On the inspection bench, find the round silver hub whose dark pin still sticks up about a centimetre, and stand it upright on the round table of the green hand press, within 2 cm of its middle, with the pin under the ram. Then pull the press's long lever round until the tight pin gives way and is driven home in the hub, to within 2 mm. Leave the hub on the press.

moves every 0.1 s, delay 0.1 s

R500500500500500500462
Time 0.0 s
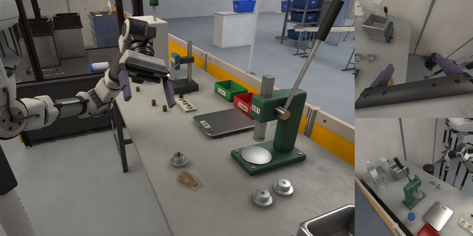C528 R483564386522555419422461452110e422600468

R501505503501498499500
R503514508502495498500
R505525515503490496500
R507533520505487495500
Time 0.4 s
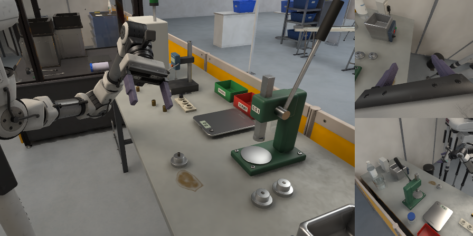C528 R484567388527555421423463448082e420602468

R508539523506485494500
R508541524506484494500
R508541525506484493500
R508541525507484493500e468536486
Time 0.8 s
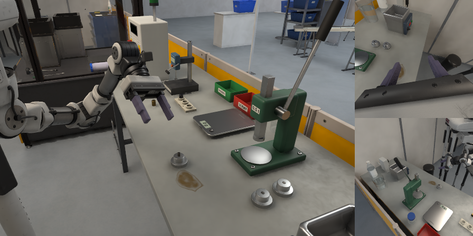C528 R487582397547558433434474430072e408613468

R508541525507484494500
R508541525506484494500
R507540526506484494500
R507539526506484494500
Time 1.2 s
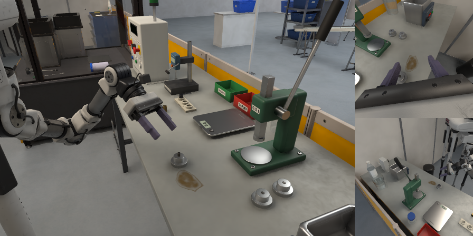C528 R490599407565557451449486415072e394628460

R506536524506485494500
R505533521506487495500
R504529518505488496500
R504524516504490497500
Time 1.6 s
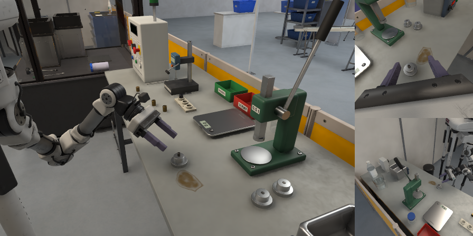C528 R492613416578555469466496406072e383642447

R503516511503493498500e492517476
R501508505e497509487
Re499503496
R500500500500500500500
